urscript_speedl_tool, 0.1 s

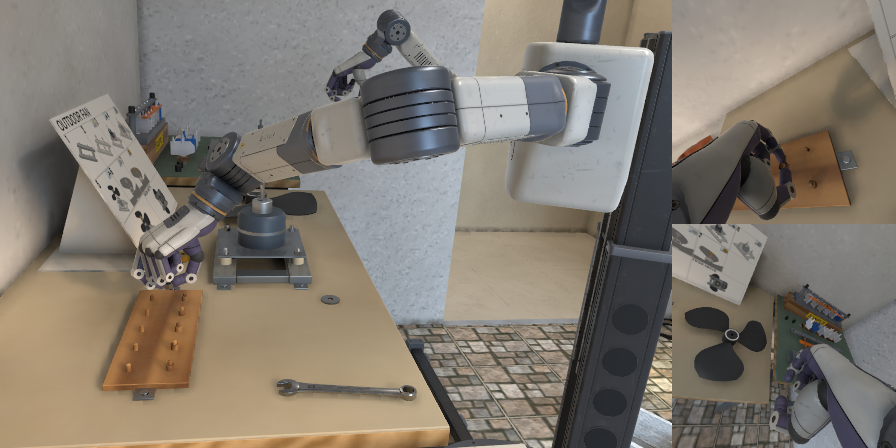R 34 156 1492, 0 100 0, -97 0 23, 10, tips 17 29 107, 17 65 108, 6 44 74, -10 40 66, -21 39 60. L -231 376 795, 1 100 0, 88 -1 47, 2, tips 18 -34 106, 18 -58 108, 7 -45 62, -10 -43 56, -22 -42 51. Base. Camera 414, 2 31 95, 100 -6 0

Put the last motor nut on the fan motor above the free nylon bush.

speedl(in_tool([0.000, 0.000, 0.000, 0.00, 0.00, 0.00]), a=5) # right
rq_move(227) # right
set_thumb([0.000, 0.000, 0.000]) # right
set_index([0.000, 0.000, 0.000]) # right
set_middle([0.000, 0.000, 0.000]) # right
set_ring([0.000, 0.000, 0.000]) # right
set_little([0.000, 0.000, 0.000]) # right
speedl(in_tool([0.072, 0.053, -0.010, 0.00, 0.03, 0.68]), a=5) # left
rq_move(254) # left
set_thumb([0.000, 0.000, 0.000]) # left
set_index([0.000, 0.000, 0.000]) # left
set_middle([0.000, 0.000, 0.000]) # left
set_ring([0.000, 0.000, 0.000]) # left
set_little([0.000, 0.000, 0.000]) # left
set_base([0.000, 0.000, 0.00])
